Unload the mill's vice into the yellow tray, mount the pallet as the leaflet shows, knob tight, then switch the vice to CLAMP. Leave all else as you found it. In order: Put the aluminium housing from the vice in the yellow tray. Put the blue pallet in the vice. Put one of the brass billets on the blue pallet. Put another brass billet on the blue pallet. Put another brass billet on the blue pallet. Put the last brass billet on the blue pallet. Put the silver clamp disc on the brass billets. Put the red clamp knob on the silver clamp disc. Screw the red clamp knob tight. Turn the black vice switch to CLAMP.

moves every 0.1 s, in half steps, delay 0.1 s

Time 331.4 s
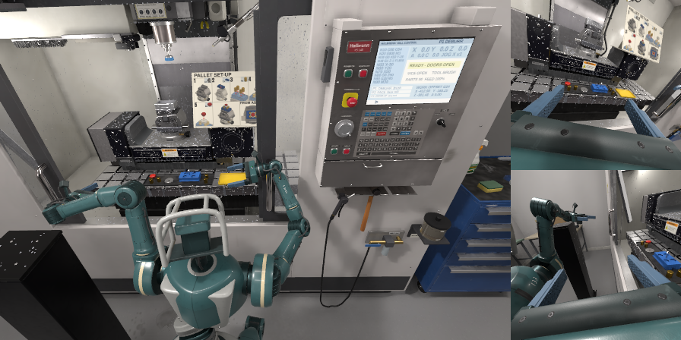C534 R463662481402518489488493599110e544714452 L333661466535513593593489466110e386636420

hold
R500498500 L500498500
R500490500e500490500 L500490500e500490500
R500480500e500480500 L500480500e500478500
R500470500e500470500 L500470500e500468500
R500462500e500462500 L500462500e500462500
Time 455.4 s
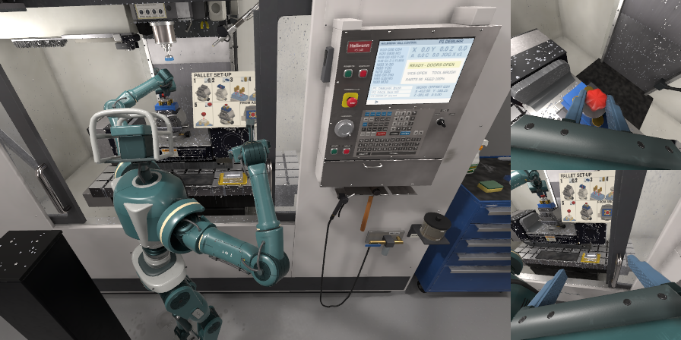C534 R489606448486540591596483523110e507643352 L362608615476564573595500532035e328601524

L500506502498612500500e400610515
L502506502498610500500
L502506500498606500500
L500506500500600498500
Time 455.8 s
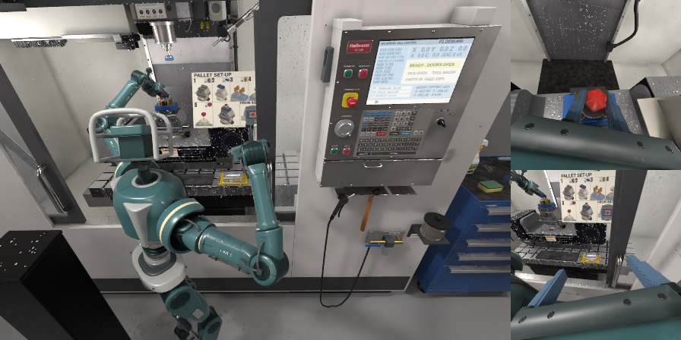C534 R489606448486540591596483523110e507643352 L363608614536565567588500453035e313620527

L500506498500594498500
L500504498500576498500
L498504498500554500514
L496504500500520500509
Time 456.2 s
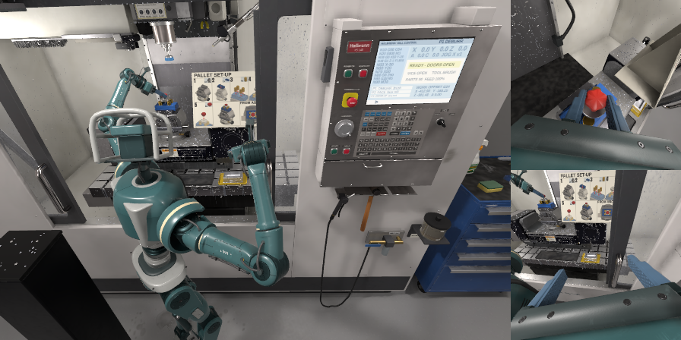C534 R489606448486540591596483522110e507643352 L363609614566565537549499413040e321617532

L498500502502484500500
L498500504500450500500
L496500504500424500500e452530475
L496500504500408502500
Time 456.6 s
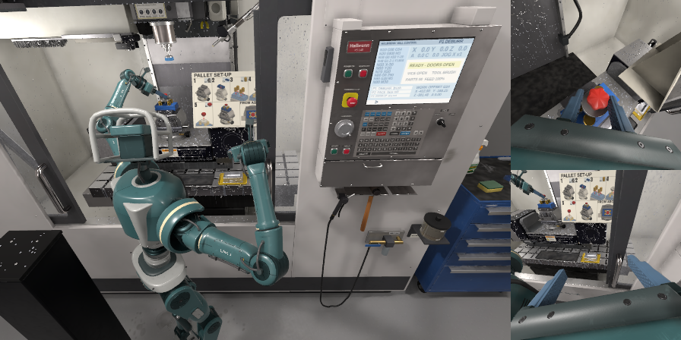C534 R489606448486540591596483523110e507643352 L362609614552565556574500432044e314621529

L496498504500398500500
L496498502500392500500e523432474
L494498499500390500500
L494498499500390500500
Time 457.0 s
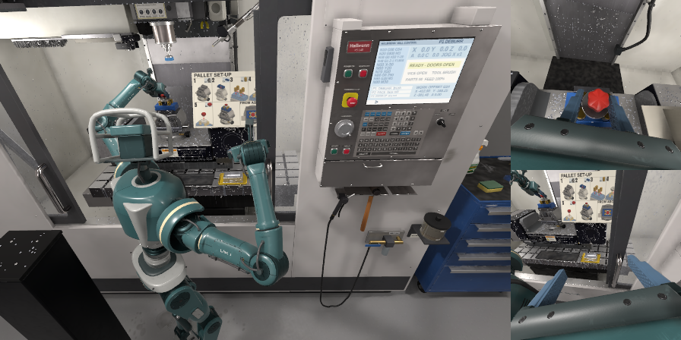C534 R489606448486540591596483522110e507643352 L361609615498565576600500502044e319609524

L494498499502388500500
L498498498502396500500e642444530
L500500496502404500500e642484548
L500502496502422500500
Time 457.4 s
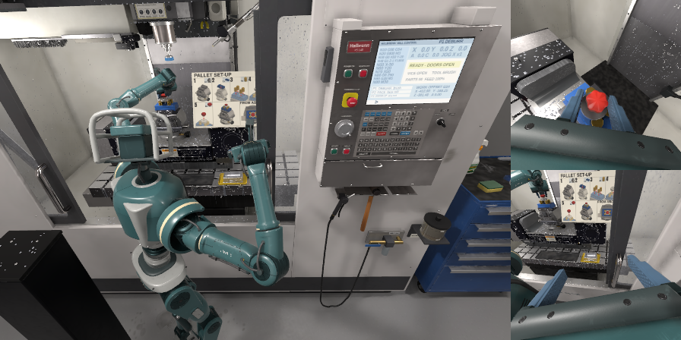C534 R489606448486540591596483522110e507643352 L360608614445564553569500572044e347596528

L502502496500444500480
L500500498500476500500
L498500500500514500500
L496500504500548500500
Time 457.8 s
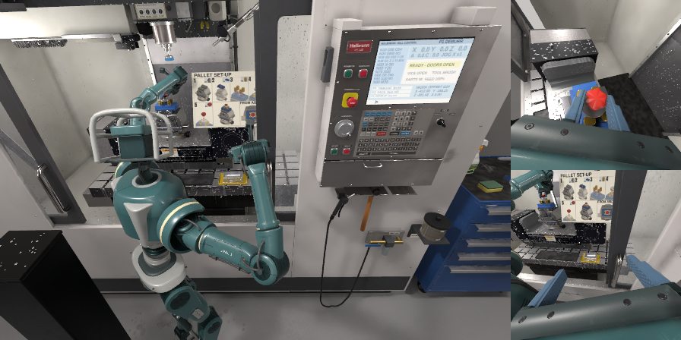C534 R489606448486540591596483522110e507643352 L360609614435564541554500584035e357597531

L496500504500572500500
L498502504498592498500e350528468
L498502504498606498500
L500504504498612498500
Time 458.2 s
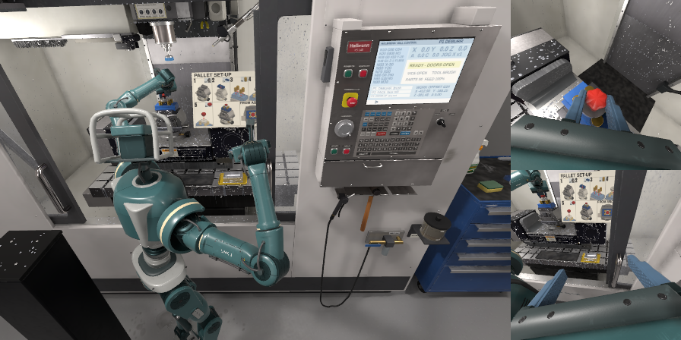C534 R489606448486540591596483523110e507643352 L362609615473564572593500536035e329602525

L500504502498612500500
L502506500500608500500
L502504500500608498500
L502504498498604498500
